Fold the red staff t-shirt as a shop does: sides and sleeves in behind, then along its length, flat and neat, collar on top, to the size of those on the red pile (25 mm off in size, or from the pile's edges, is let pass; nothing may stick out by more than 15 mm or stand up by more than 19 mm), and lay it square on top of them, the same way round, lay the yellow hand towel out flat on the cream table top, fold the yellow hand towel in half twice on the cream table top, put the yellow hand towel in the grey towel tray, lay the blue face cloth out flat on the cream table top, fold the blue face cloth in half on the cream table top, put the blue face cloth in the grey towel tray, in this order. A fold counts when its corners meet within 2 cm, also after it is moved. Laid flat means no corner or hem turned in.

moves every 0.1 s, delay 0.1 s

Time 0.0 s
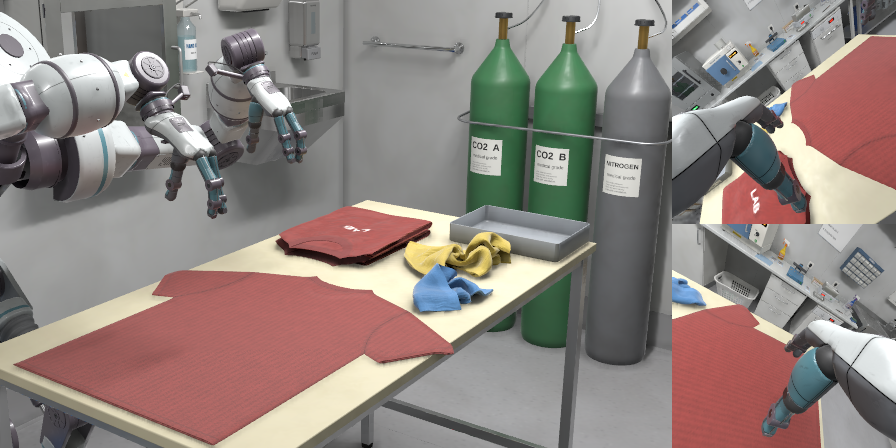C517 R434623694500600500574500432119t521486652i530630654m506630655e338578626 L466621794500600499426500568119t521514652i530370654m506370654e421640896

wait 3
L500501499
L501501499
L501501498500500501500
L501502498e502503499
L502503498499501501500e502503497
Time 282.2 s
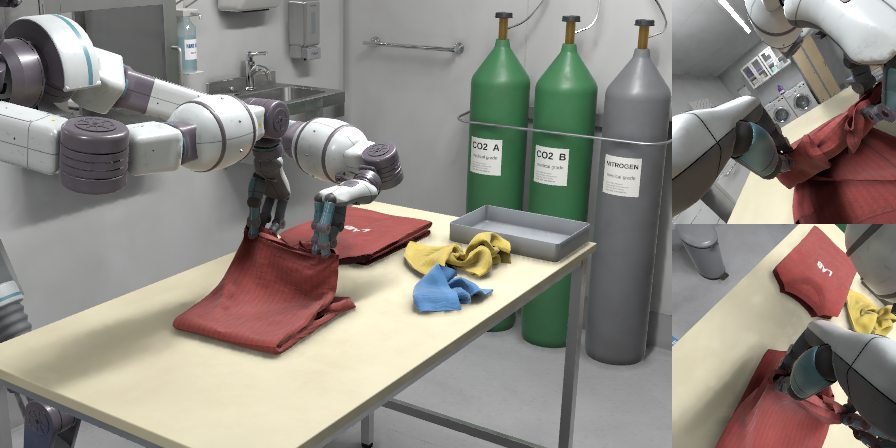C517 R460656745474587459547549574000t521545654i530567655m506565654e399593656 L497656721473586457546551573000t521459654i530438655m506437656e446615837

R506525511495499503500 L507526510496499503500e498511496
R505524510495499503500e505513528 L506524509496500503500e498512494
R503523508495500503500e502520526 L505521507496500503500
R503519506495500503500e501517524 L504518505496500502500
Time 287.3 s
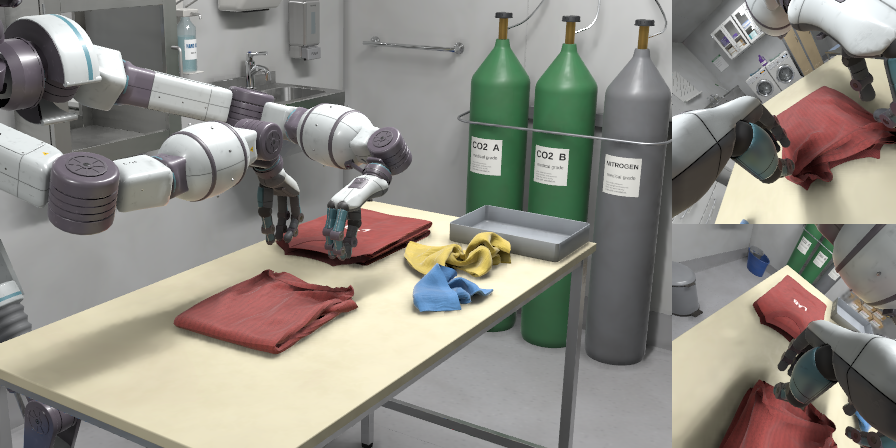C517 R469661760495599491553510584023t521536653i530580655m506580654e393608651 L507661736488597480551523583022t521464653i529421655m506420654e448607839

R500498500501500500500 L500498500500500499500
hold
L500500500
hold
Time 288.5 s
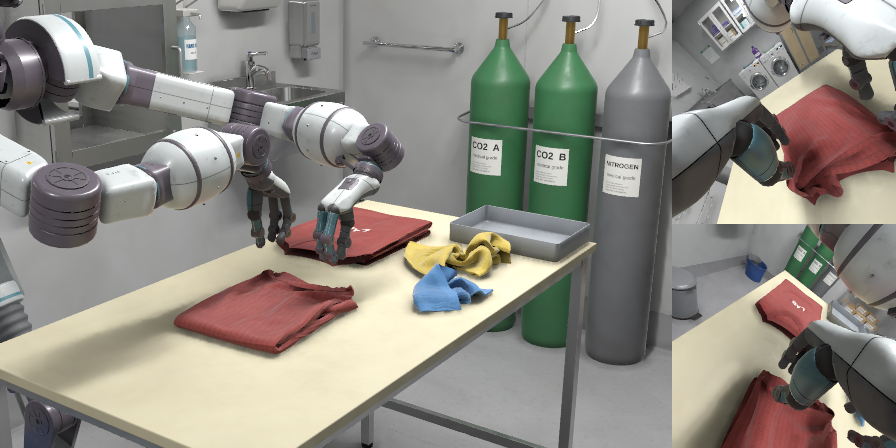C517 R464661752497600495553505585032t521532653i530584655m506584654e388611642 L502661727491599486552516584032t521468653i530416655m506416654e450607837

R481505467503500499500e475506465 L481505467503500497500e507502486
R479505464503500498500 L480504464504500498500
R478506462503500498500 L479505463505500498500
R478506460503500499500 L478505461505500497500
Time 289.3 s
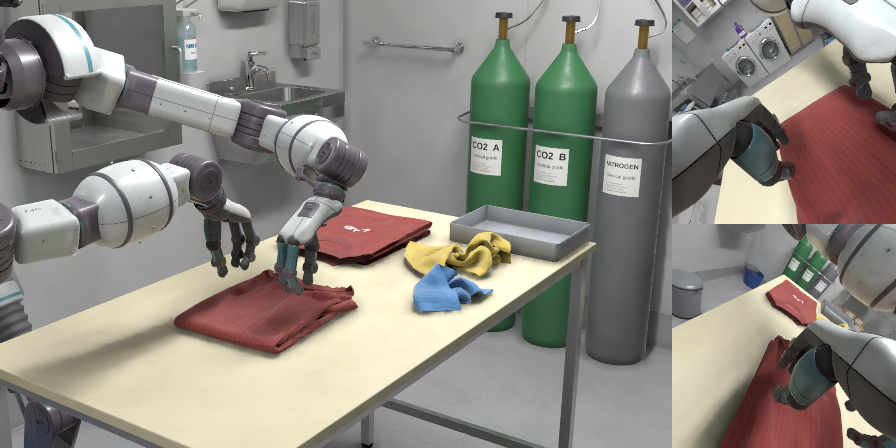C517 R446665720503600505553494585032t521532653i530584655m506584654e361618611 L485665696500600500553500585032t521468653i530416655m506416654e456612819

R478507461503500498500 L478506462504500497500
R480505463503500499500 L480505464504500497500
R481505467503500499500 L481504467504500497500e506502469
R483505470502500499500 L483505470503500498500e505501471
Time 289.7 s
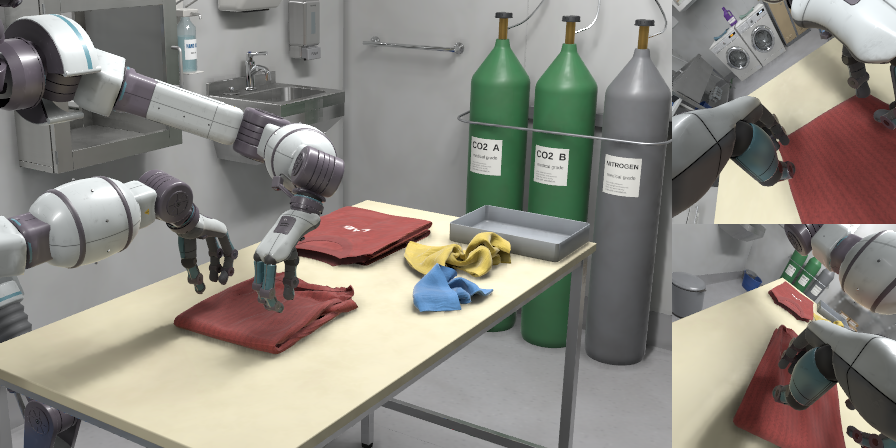C517 R437668704506599509553489584032t521532653i530584655m506584654e342620599 L476668680504600508553491584032t521468653i530416655m506416654e459615804

R484505472502500499500 L485504473503500498500
R487504477e475497488 L487503477502500498500
R490504481501500500500e481496490 L490503482502500498500
R493502487 L494501488
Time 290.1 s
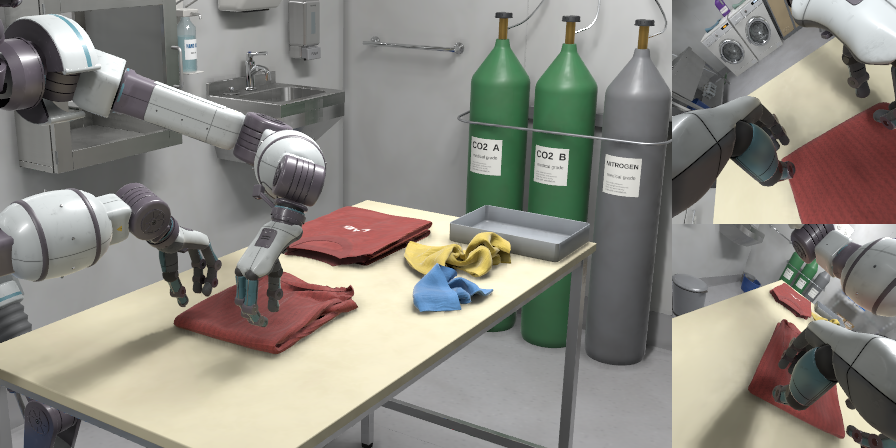C517 R431670693508599512553485584032t521532653i530584655m506584654e328621592 L470670669507599512553486584032t521468653i530416655m506416654e461616792

R495501493501499500500 L496501493
R498500497 L498501497500500500500
hold
L500500500
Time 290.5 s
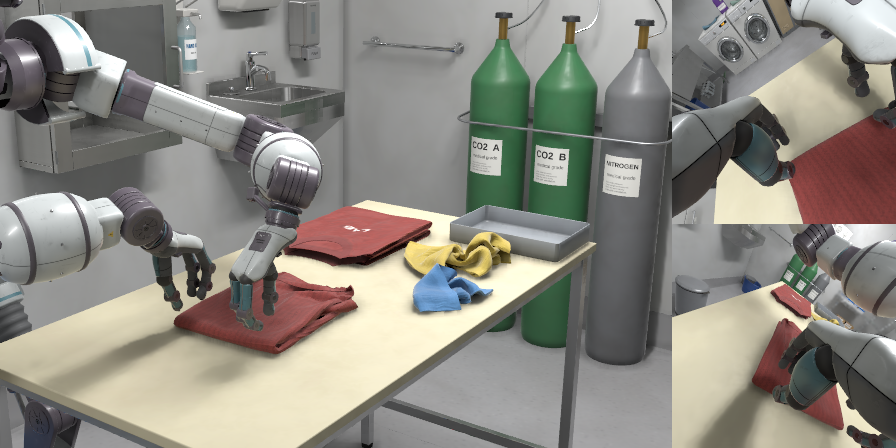C517 R429670690509599513552484584032t521532653i530584655m506584654e324620590 L468670666508599513553485584032t521468653i529416655m506416654e461616788

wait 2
R500503501 L500503501
R500506501 L500506502
R500510502 L500511503
R500514503500501500500 L501514503
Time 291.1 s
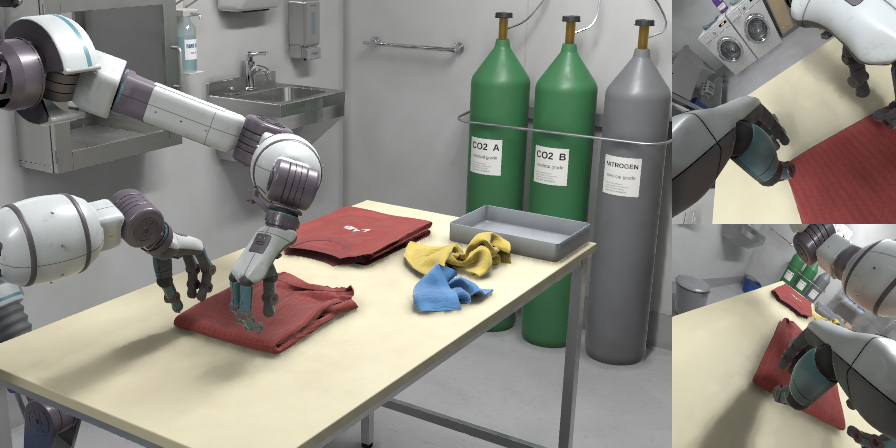C517 R429671690508599513552484584032t521532653i530584655m506584654e324621591 L468671666508599513553485584032t521468653i530416655m506416654e461617788

R500517504 L501517504
R500518503 L500518504500500499500
R500517503 L499517504
R500516503 L500515504
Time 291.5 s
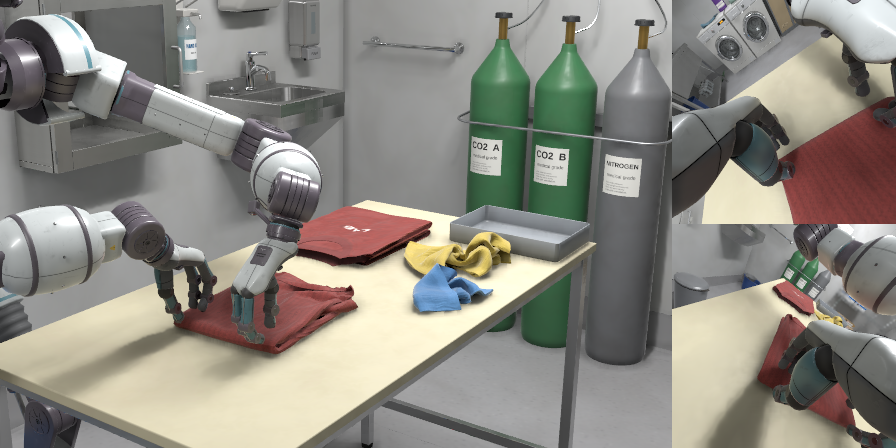C517 R429678692508599513553484583032t521532653i530584655m506584654e324624593 L468678668508599513553484584032t521468653i530416655m506416654e459620790

R500511503 L500511503
R500507502 L500508502
R500504501 L500504500
hold
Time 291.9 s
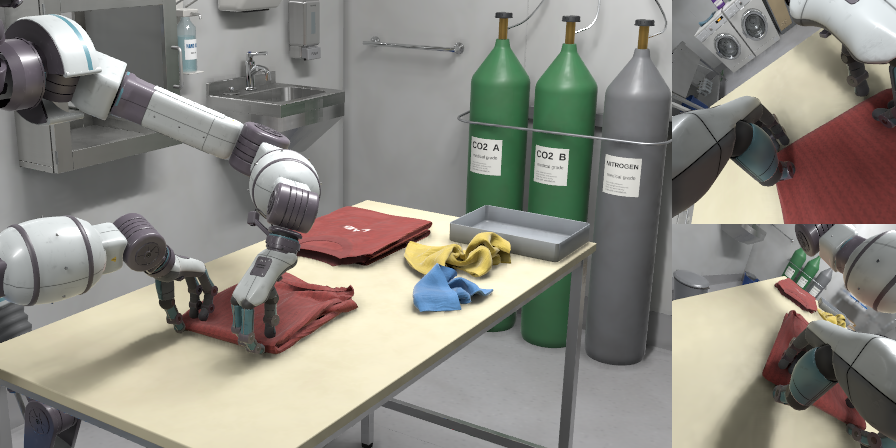C517 R429683693508599513553484583032t521532653i530584655m506584654e324627594 L468683669508599513552484584032t521468653i530416655m506416654e458622791

hold
hold
hold
R500501500 L500502501
R500502500 L500503501
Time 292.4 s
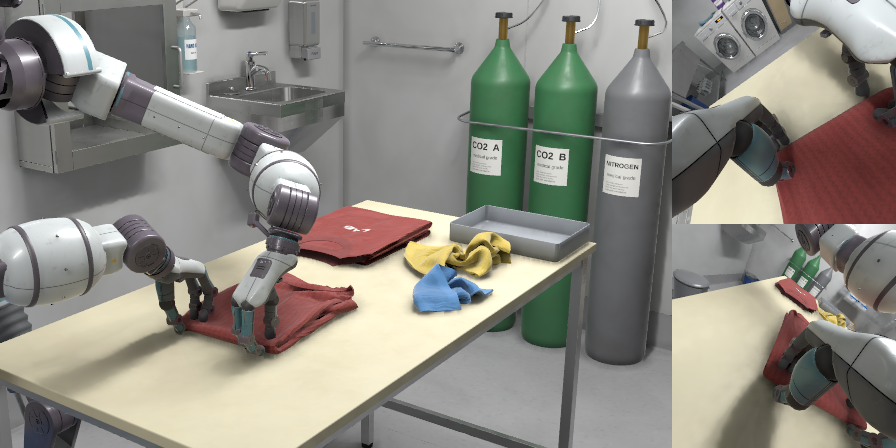C517 R429684693508599513553484583032t521532653i530584655m506584654e324627594 L468684669509599513553484584032t521468653i530416655m506416654e458622791

R500503500 L501503501t501500500
R500503501 L501502500
L500503500
hold
R500502500m500500501
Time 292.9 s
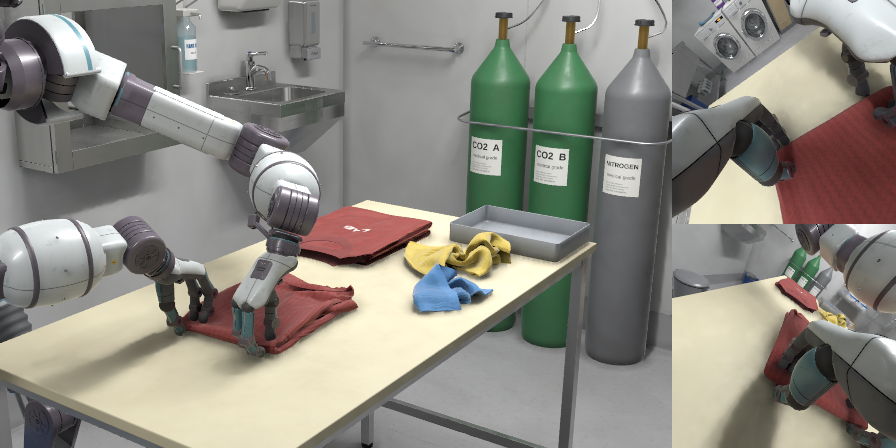C517 R429684693509599513553484583032t521532653i530584655m506584654e324628594 L468685669508599513553484584032t521468653i529417654m506416654e458622791

Li501498500
R500503500i499499500 L501503501
hold
L500503501i500498501
hold
Ri501500500
Rt501500501m500501500
Rt501501501i501498500m500497500 Lt500498500i500500501m500502500
R501503501t500505500i500495500m500494500 L501503501t500495500i500504500m500505500
R502503502t500506500i500495500 L501503502i500505500
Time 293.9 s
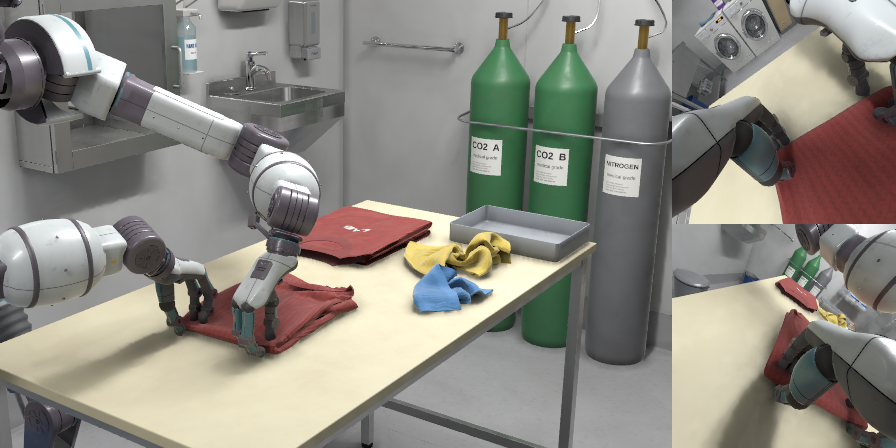C517 R429684693509599513553484583031t521532654i530584655m506584655e324628594 L468684669508599513552485584031t521468653i530417655m506416654e458622791

R502502502t500506500i500495500m500494500 L502503503t500495500i500506500m500505500
R501502502t500505500i500494500m500494500 L502503503t500495500i500505500m500505500
R501502502t500506500i500494500m500494500 L502503503i500505500m500505500
R501503502t500506499i500494499m500494499 Lt500495500i500506500m500505500
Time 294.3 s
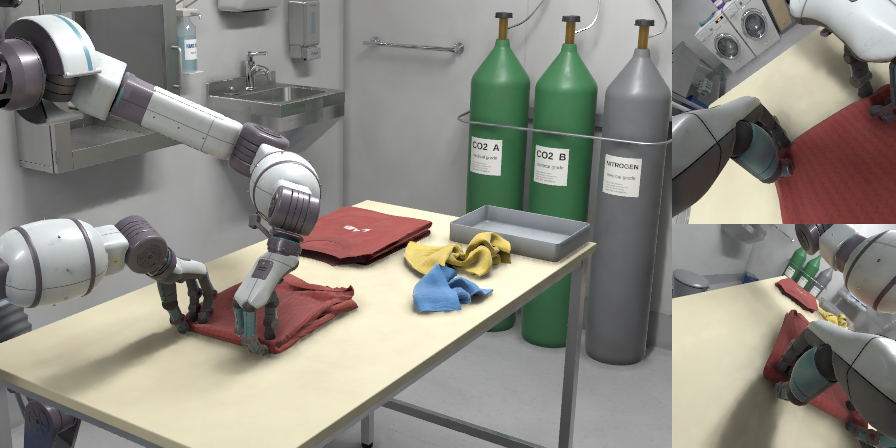C517 R430684694509599513553484583019t521538654i530578655m506577655e325628595 L469685670508599513553484584021t521464653i530422655m506422655e458622792

R502503501t500507499i500493499m500493499 L502503502t500494500i500507500m500505500
R501503501t500507499m500493499 L502503503t500493499i500508499m500506499
R501503501t501501500i500494500m500499500 L502503503t500498499i500509499m500506499
R501503501i500494500 L502503503i500505499m500506499
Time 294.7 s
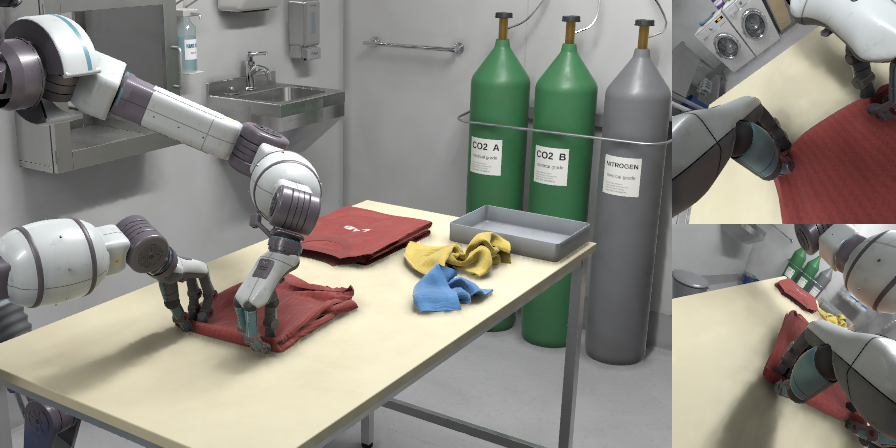C517 R430684695509599514553484583010t520542654i530572655m506571655e325628595 L469684671509599513552484584014t522461654i530427656m506427655e458622792

R502503501i500493499 L502503503i500503499m500505500
R502503502t501502499i500492499m500501500 L502503503m500505500
R501503502t501508498i500495498m500498499 L502503503m500506499
R501503502t502515497i499493497m500496499 Lm500507499
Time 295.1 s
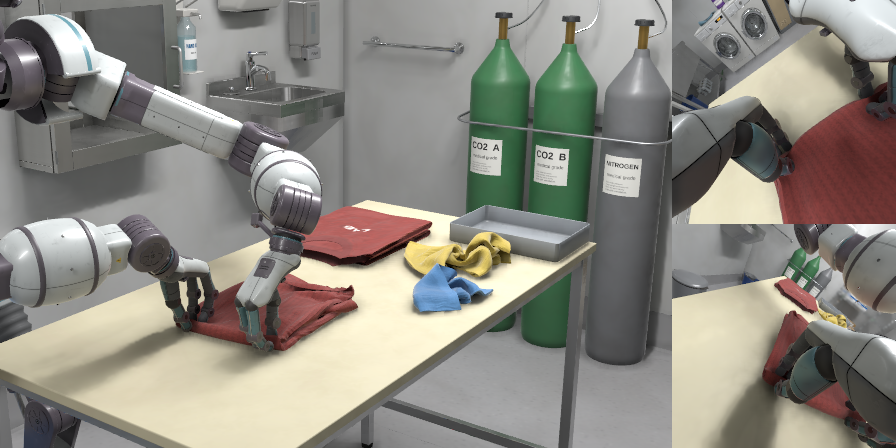C517 R431684695509599514553484583009t520539654i530567656m506571654e326629596 L470685672509599513552484584012t522463654i530430655m505432655e458622793

Rt503520494i499490495m500495498 Lm501507499
R500502500t503519494i499489495 L501503501t500492498i500506498m501502498
R500502500m501495498 Lt501485497i499510497m501504497
Lt501480495i499513496m500505497
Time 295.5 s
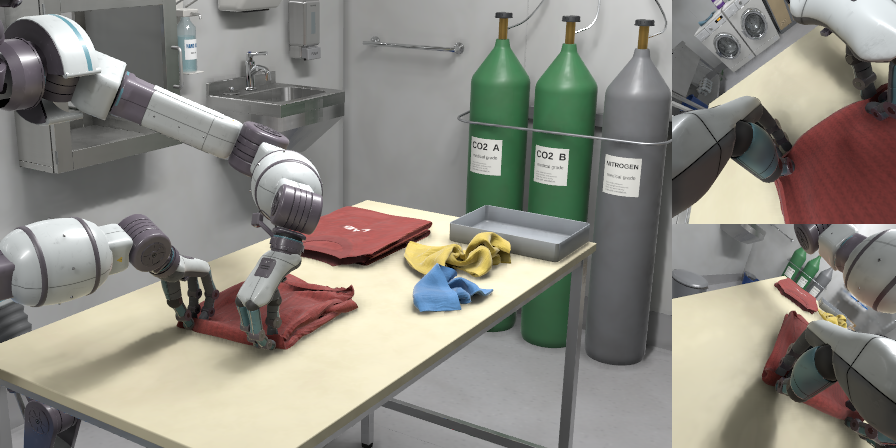C517 R431684696509599513553484583003t520545653i530566654m505569654e326629596 L470684672509599513553484584009t522463654i530431655m506436655e458622793

R500503500 L501504501t501482495
R500503500 Li500511496m500506498
L500503501t500483495
Li500511496
Lt500482495
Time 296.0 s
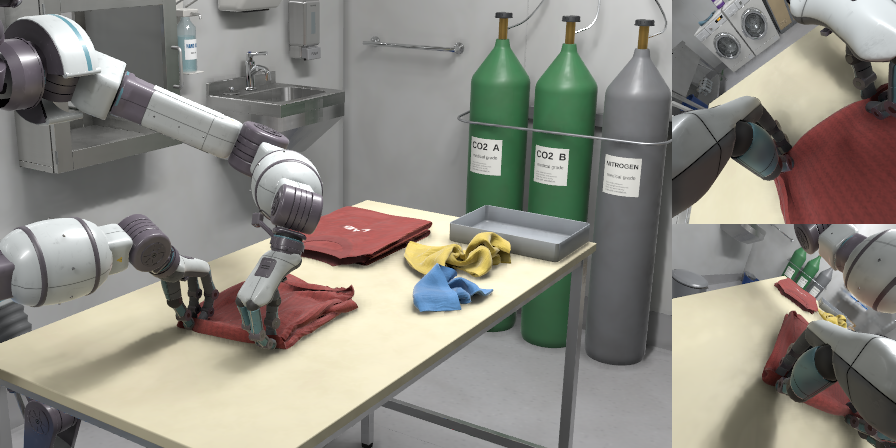C517 R431684696509599513553484583002t520545653i530566654m506569654e326629596 L470684672509599513552484584002t523458653i530435655m505437655e458622793

Li499511496m501506498
Lm501506497
Lt500481494i499512495m501507497
hold
R500500500 L501501501
R500496501499500501500 L501497502
R501489502i500489496 L501490503499500501500
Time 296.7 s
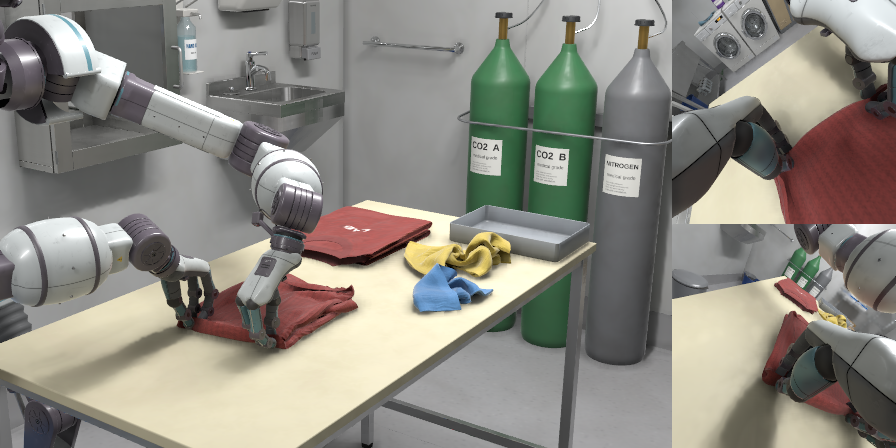C517 R431684696509599513553484583002t520545653i530566654m506569654e326629596 L470684672509599513552484584002t522459654i529435654m506437655e458622793

R501482503499500501500 L501483503
R501477504498500501500 L501477503498501501500t501481494
R501475504498500502500 L501475502
R501475504498500502500 L501476503499500502500
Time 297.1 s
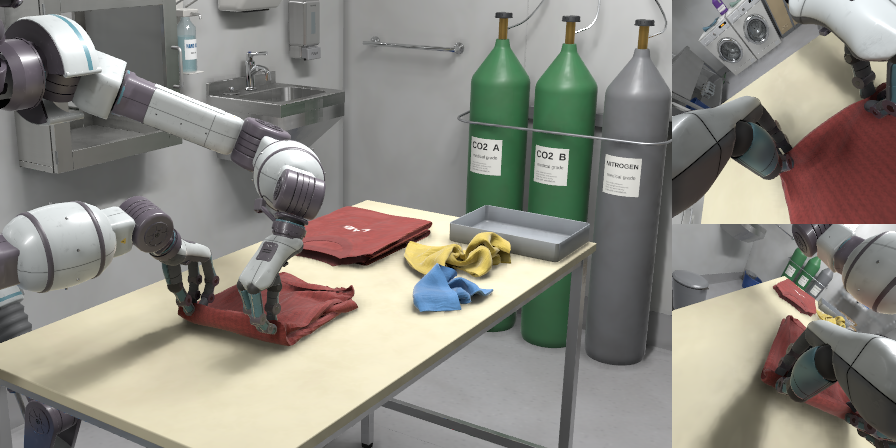C517 R431676697507599511553487584002t521545653i531566654m506569654e329625595 L471676673508599511553487584002t522458654i529435654m506437655e459620796

R501477503 L501477502499500502500
R500482503499500501500 L501482502
R500487502e506490498 L501488502499500501500
R500493501 L500494501
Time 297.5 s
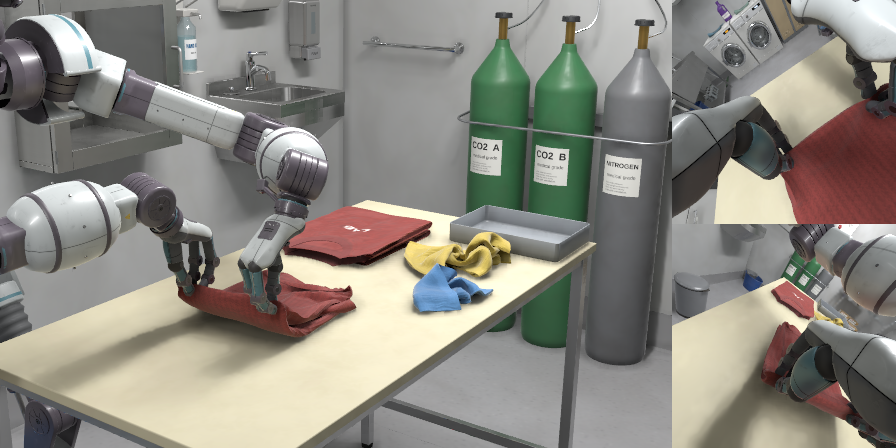C517 R431667699505599509553490584002t521545653i531566654m506569654e333621595 L471667674506599510554489584002t522458654i529435654m506437655e460617797

L500497500
hold
hold
hold
R500498500 L499498500
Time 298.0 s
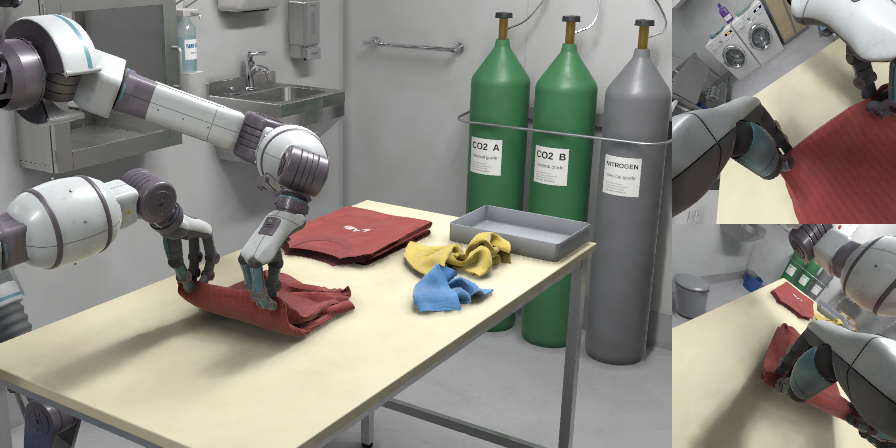C517 R431666699505599509553490584002t521545653i531566654m506569654e334619594 L471666674505599509554490584002t522458654i529435654m506437655e460616798

R499495500 L499495500
R498490500 L498490500e503493500
R497485500499501501500 L497486499500501500500
R496481500 L496482499499501500500
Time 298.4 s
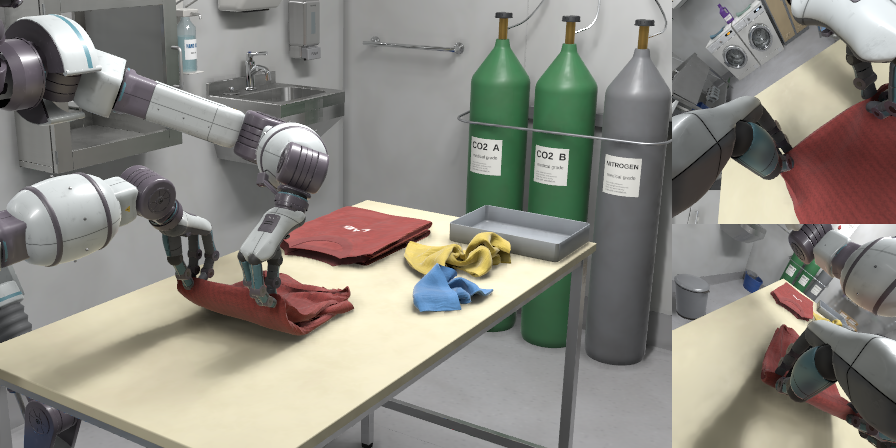C517 R431663699505599509553490584002t521545653i531566654m506569654e334618594 L470663674505599509554490584002t522458654i529435654m506437655e460615798

R496478500 L495479499
R495476499499500500500 L494475499
R494473500499500501500 L493472499499500501500
R494471500499500501500 L493471499
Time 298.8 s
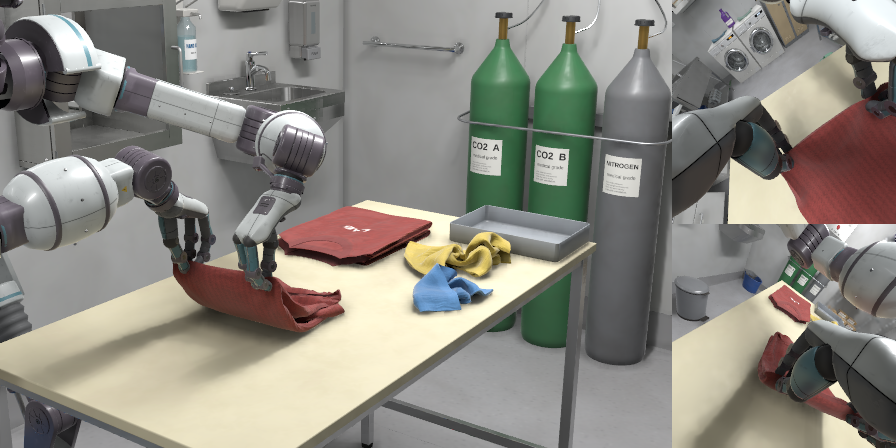C517 R429654698505600507554491584002t521545653i531566654m506569654e335614592 L468654674505600508554490583002t522458654i529435654m506437655e462612798

R494469500499500501500e503480494 L494470499499500501500
R493469499499501501500 L493469498499501501500
R493469499 L492470498e504487497
R493470500499500501500 L492471498e504487497
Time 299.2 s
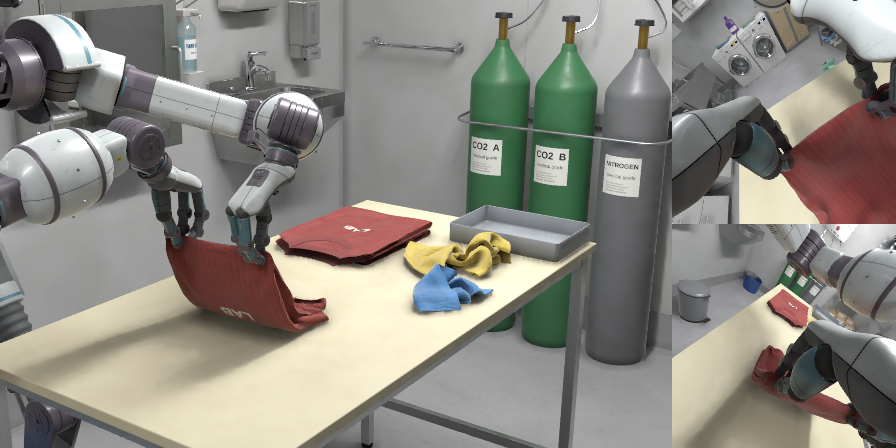C517 R426641698504600506555493583002t521545653i531566654m506569654e336606590 L465641673504600506555493583002t522458654i529435654m506437655e463608797

R493471499499500501500 L492471498499500501500e504488497
R493474499 L492474498
R493475499499501501500 L493475498499501501500
R493475498 L492475497
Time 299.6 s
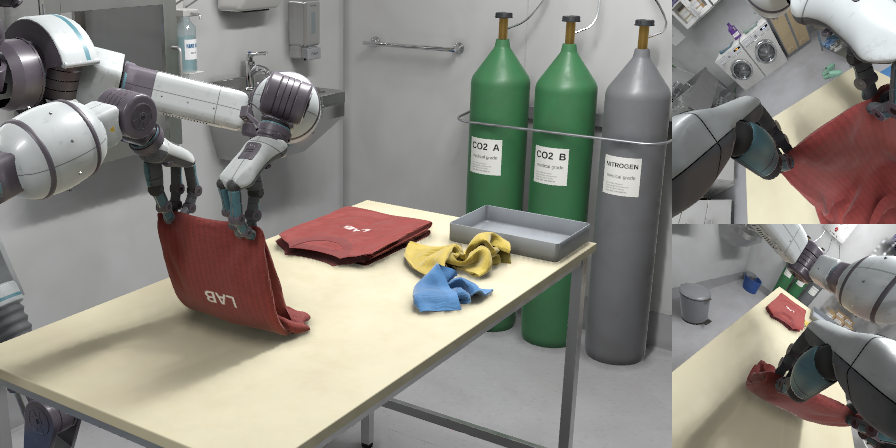C517 R423629698503600505555494583002t521545653i531566654m506569654e337599588 L462629672503600505555494583002t522458654i529435654m506437655e465603796

R492476497 L491476496
R490476496500500501500 L489477495
R489475495499500501500e496482495 L488476494499500501500
R488475495499501501500e494481494 L488475493499501501500
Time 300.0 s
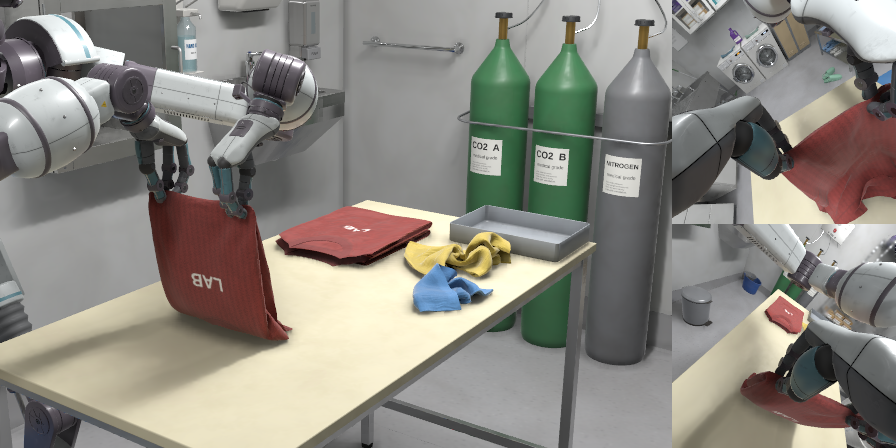C517 R419618696502600504556496583002t521545653i531566654m506569654e336593587 L458618671503600504556495583002t522458654i529435654m506437655e466599793

R488474495e493482494 L487474493
R487474494 L486474492
R486473492499500501500 L486474492499500501500
R486474492499501501500 L486474492499501501500
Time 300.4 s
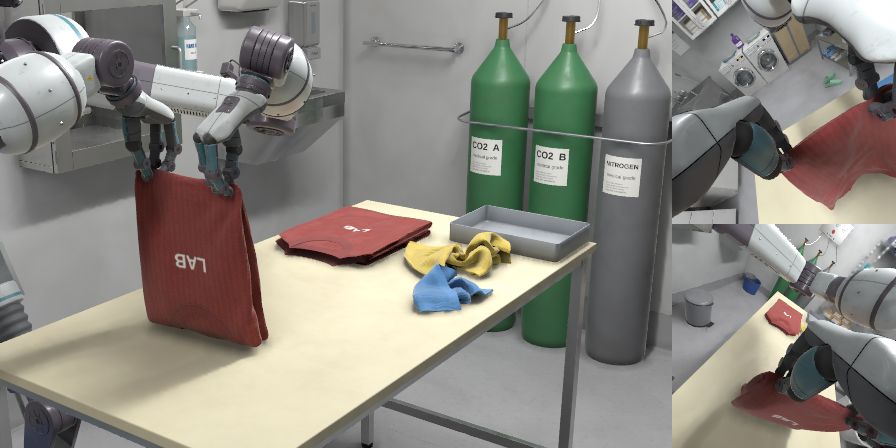C517 R414607694502600503557497582002t521545653i531566654m506569654e333585584 L452607668502600503557496582002t522458654i529435654m506437655e467595788

R487475493499501501500 L485475492e503487487
R487476493 L485476491e503486487
R487477493 L486477491499501501500
R487478493499501501500 L487478492
